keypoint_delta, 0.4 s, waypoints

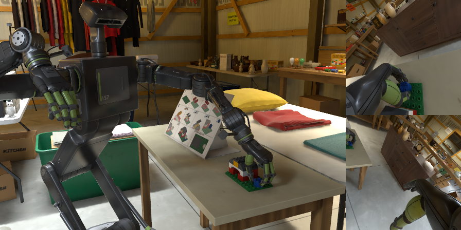R -289 187 778, 0 100 0, 77 0 -64, 96, tips 15 -12 123, 21 106 124, 4 106 125, -13 107 122, -28 104 102. L 276 468 970, 1 100 -1, -75 2 66, 23, tips 16 -27 124, 24 -63 125, 6 -66 124, -10 -43 56, -22 -42 51. Base. Camera 496, -1 23 97, 100 3 0

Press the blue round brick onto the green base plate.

R500500500500500501500500501 L499515501511500491488501511t504468487i497515494m500516493r500500500l501501500 B500500500
